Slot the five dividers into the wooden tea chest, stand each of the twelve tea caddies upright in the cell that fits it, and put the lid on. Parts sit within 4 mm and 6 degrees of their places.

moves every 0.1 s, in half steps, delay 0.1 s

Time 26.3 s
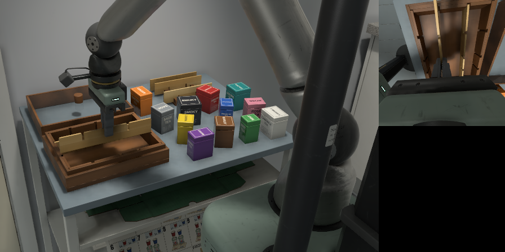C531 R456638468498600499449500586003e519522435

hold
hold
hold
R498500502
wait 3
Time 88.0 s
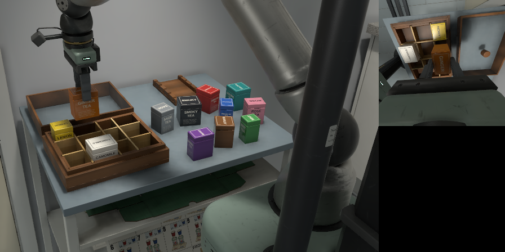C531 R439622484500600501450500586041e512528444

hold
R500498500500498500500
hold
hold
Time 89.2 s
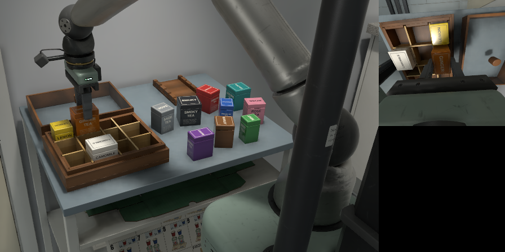C531 R440636484500600500450500586041e508533447

R500528500
R500516500500500500510
hold
R500502498
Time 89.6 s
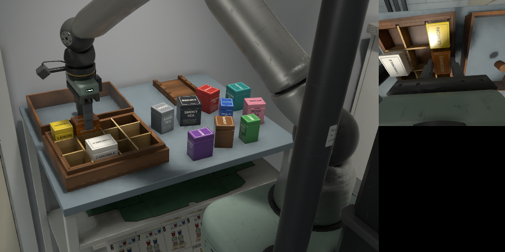C531 R439642485500600500450500586051e507535448

hold
hold
hold
R500480500
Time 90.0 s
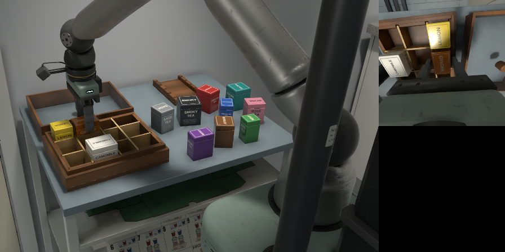C531 R440642484500600500450500586051e507535448

R502462502
R515464507
R534478512500504500500
R559486521500506500500
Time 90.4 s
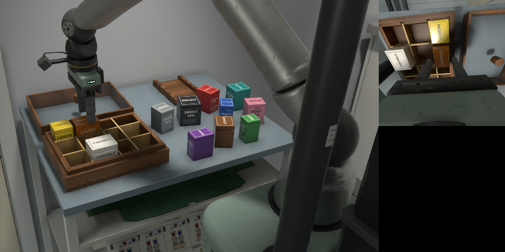C531 R443635486500600500451500587051e511531447

R580490529500508500505
R593496536500508500500e547468497
R601498537500508500500
R601500537500508498500
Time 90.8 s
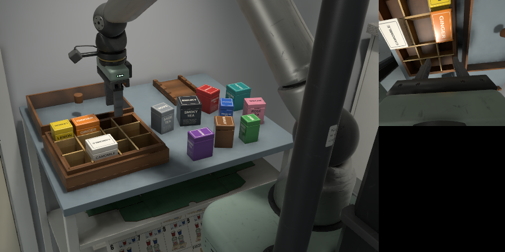C531 R463634493499600500456500590056e522524447

R601500537500508498500
R601500537500508500500
R603500537500510500500
R601500537500508498500
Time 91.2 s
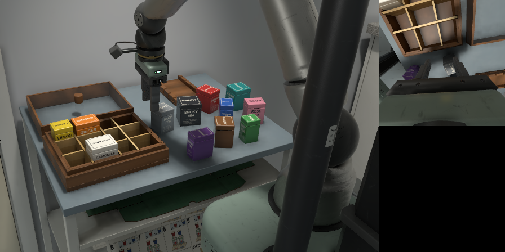C531 R485634501499600500462500593056e533519448

R601502537500508498500
R601502537500508500500
R601502537500508500500
R601502537500508498500
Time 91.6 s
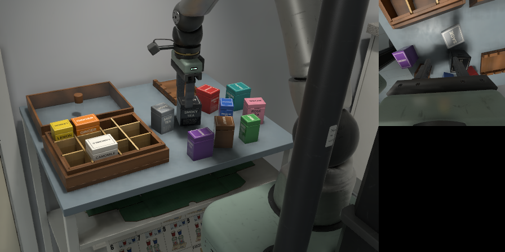C531 R508634509499600500468500595056e541516449

R601502537500508498500
R599504537500508500500
R601504537500508500500
R601504537500508500500e521502518
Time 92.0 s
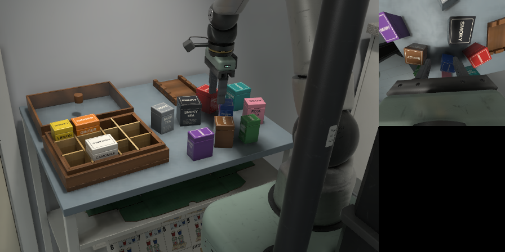C531 R530635517500600500474500596056e549516452

R599506537500508500500
R588508533500510498500
R572510528500510498500
R549512519
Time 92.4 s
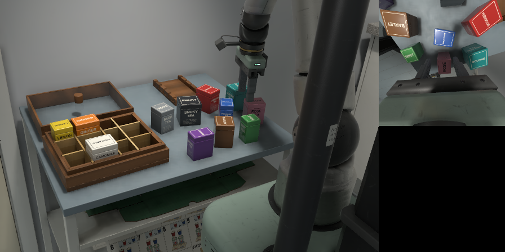C531 R549636524500600500480500598056e553517457

R534512512500504500500
R517508505
hold
R500500500
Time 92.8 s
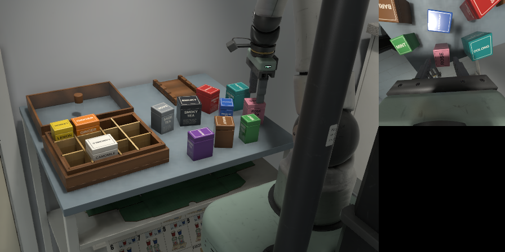C531 R554638526500600500482500598056e554518459

hold
R500502500
R498516500
R498530500
R500530502500498500500
R500522500
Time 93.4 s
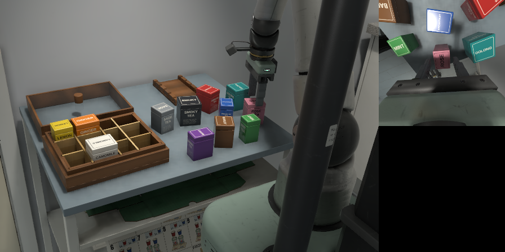C531 R554642526500600500482500598056e554520462

R500514500
hold
R500502500
R500500500500500500474
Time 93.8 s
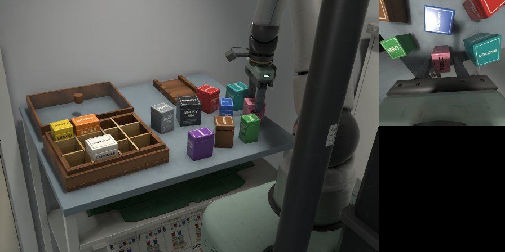C531 R554645526500600500481500598056e554521464

hold
hold
hold
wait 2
R500478498
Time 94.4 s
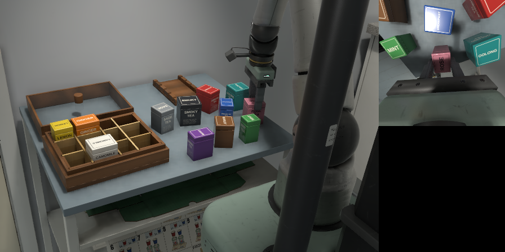C531 R554645526500600500481500598041e554521464

R500452498
R500424500
R498412502
R484424497500498500500
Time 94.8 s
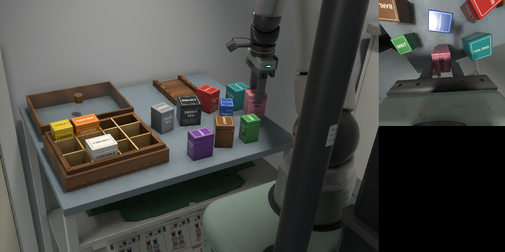C531 R554633526500600500481500598041e556516454

R465448490500494500500
R440466483500492500500
R421476475500492500500
R410484471500490500500
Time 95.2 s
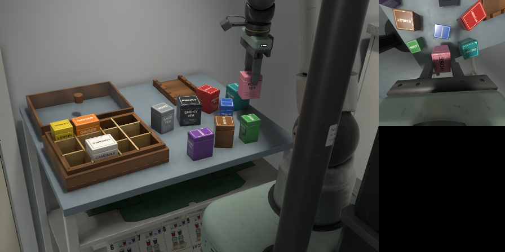C531 R544622523500600501477499597041e554513447

R404488470500490500500
R400490469498490500500
R400492471498490500500
R400494469500490500500
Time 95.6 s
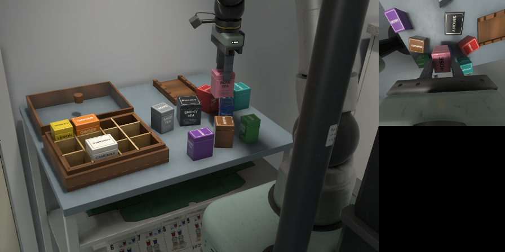C531 R522619516501600500469500595041e549513445

R400494469500490502500
R402496470500490502500
R402498470500490500500
R400498469500490500500e460512499
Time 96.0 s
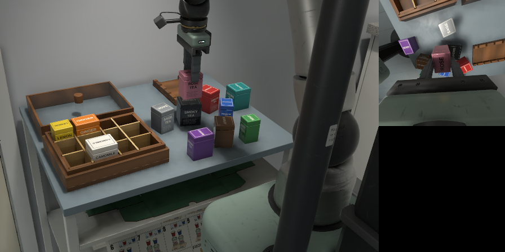C531 R501618510500600500462500593041e543514445

R400498469500492502500
R400500469500492502500
R404502470500490500500
R413504474500490500500
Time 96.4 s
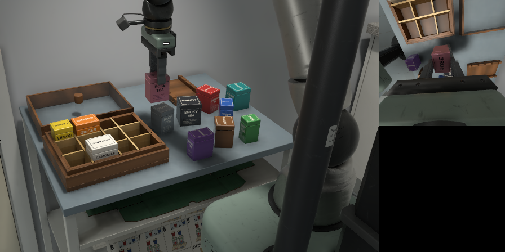C531 R479618503500600500456500590041e533518446

R429508479500490502500
R450518485500492502500
R467528490502494500500
R483540495
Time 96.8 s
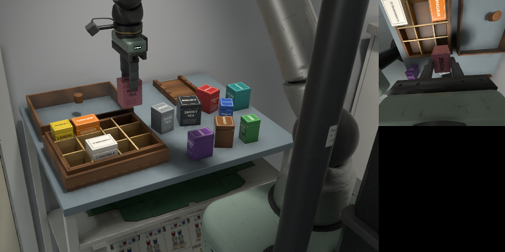C531 R465621499500600500450500587041e526522448

R494546499
R500532500
R502510500
hold
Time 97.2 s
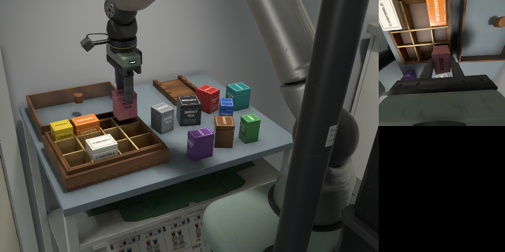C531 R463629498500600500449500586041e524524450

hold
R500510500498500502500
R500522500497500504500
R500532500
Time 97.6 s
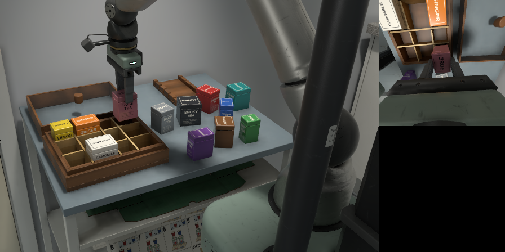C531 R463630498499600500449500586041e524524451

R500536500
R500540500
R500540500
R500530500
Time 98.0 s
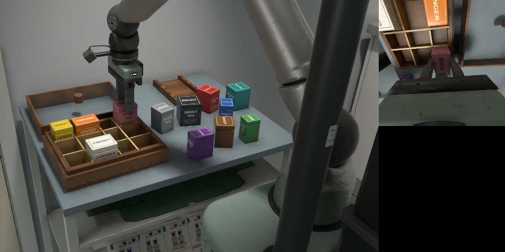C531 R463638498499600499449500586041e521527453

R500516500500500500510
R500506500
R500502500
hold
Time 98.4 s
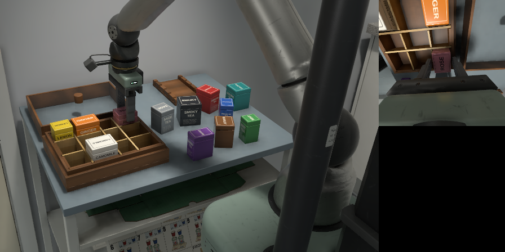C531 R463642499499600499449500586051e520528454

hold
hold
R500480500
R502460500
R511464506500498500500
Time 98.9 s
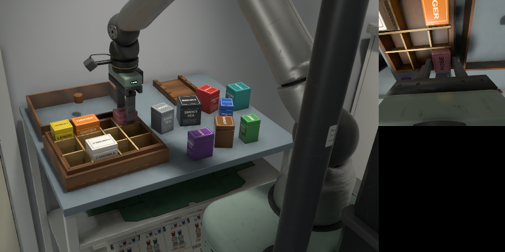C531 R463639498499600499449500586051e522526453

R522480512500494500500
R539490519500492500500
R554494526500490498513
R563500534500490498500
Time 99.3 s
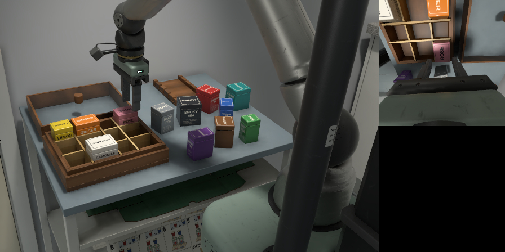C531 R470634502499600499445500584051e527524453

R565504534500490498500e523492506
R560508529500490498500
R548510525500490500500
R535514521500492500500
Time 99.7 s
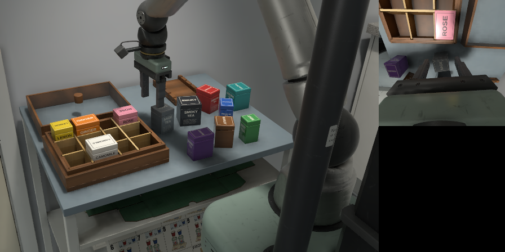C531 R483636509500600500439500579064e532522455

R524516513
R511512504500498498500
hold
hold
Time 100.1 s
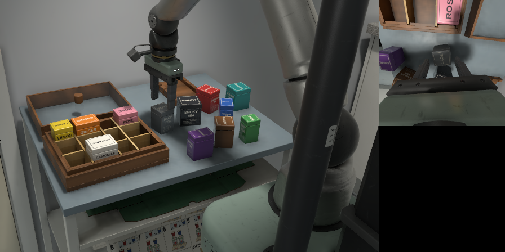C531 R487638511500600500437501577064e533523457

hold
R500516500502498500500
R498532500
R498532500500498500500
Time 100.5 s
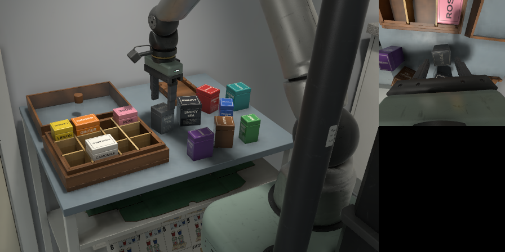C531 R487641511500600500436500577064e531524458

R500522500
R500512500500498500500
R500506502
hold
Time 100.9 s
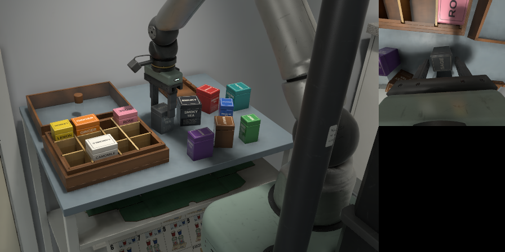C531 R487645511500600500435500576064e530525460

R500500500
R500500500500500500474
hold
R500500500
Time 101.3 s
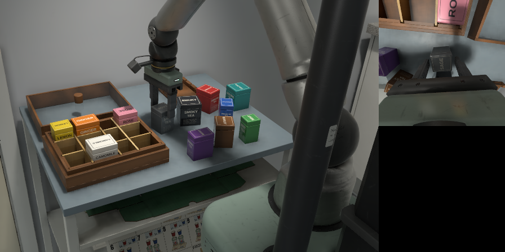C531 R487645511500600500435500576050e530525460

hold
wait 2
R500478500
R500452500
R500424500
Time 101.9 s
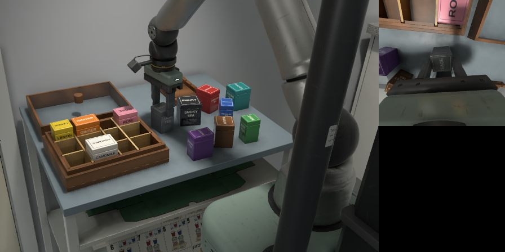C531 R487642511500600500435500576049e532523458

R498410498
R489422484500502500500
R477446469500504500500
R460466450498504500500
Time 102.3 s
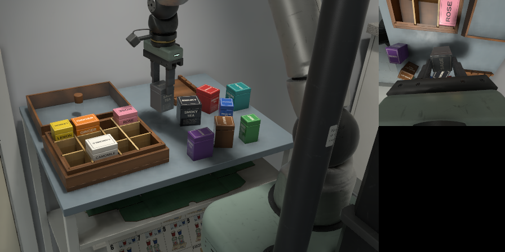C531 R486625509500600501436499577049e537518450

R447474433498506500500
R439484422500506500500
R436488415500506500500
R433492412500506500500
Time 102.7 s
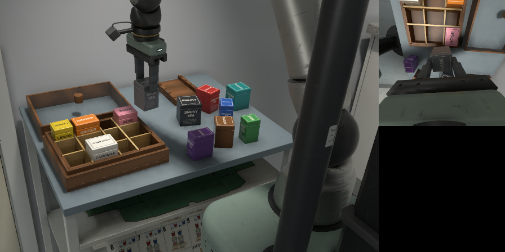C531 R474620494500600500439500579049e534516443

R433494414500506500500
R434498415500506500500
R435500413500506500500
R434502415500506502500e466508473
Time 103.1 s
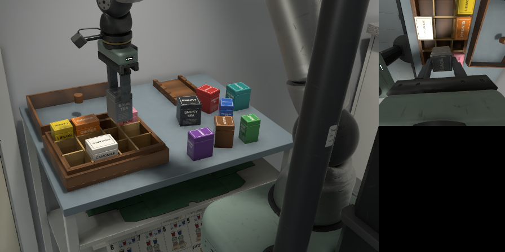C531 R459619474500600501443500582049e529517438

R436502417498506502500
R443506424498508500500
R452510438500506500500
R465512457500504500500
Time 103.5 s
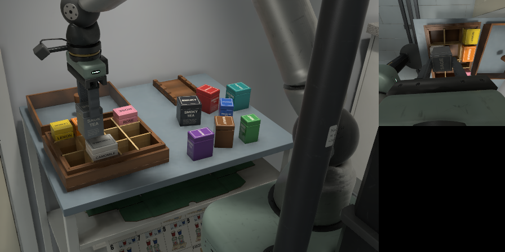C531 R446620457501600500447500585049e521520433

R479514472500504500500
R488510488
R497502495
hold
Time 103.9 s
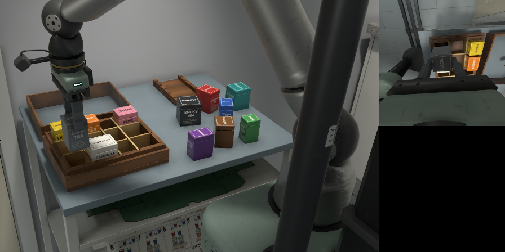C531 R441622452500600500449500586049e519521432

hold
R500516500500500502500
R500534500
R500540500
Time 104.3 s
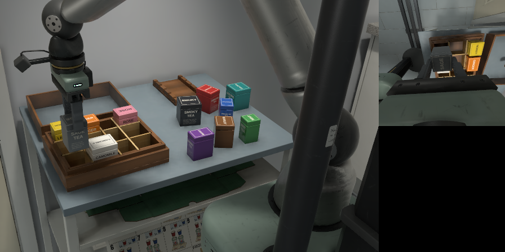C531 R442625452500600500449500586049e518522433

R500538500
R500538500
R500540500
R500542500
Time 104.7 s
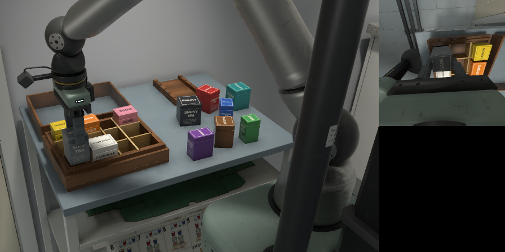C531 R441634452500600500449500586049e514524435

R500540500
R500528500
R500516500500500500510
hold
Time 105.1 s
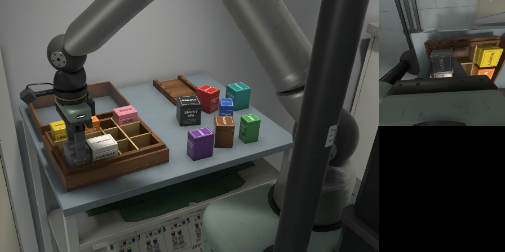C531 R441641452500600500449500586054e511527436

hold
hold
R500480500
R502464500
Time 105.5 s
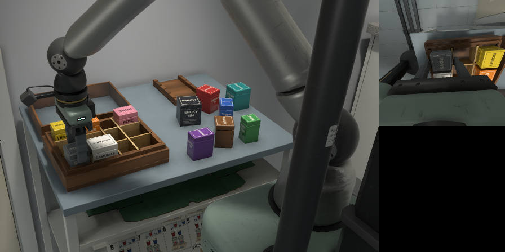C531 R442641452500600500449500586059e512526435

R517466507500504500500
R532478516500508500500
R556486529500512500500
R576492539500514500509
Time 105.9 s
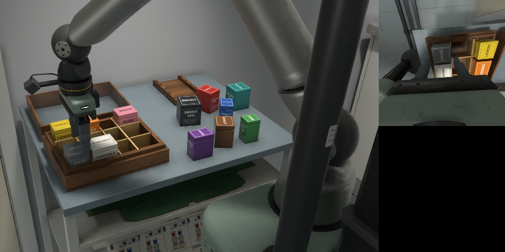C531 R446634454499600500453500588059e519521435

R589496545500516500500
R593498546500516500500
R595500546500514500500
R597500548500514498500
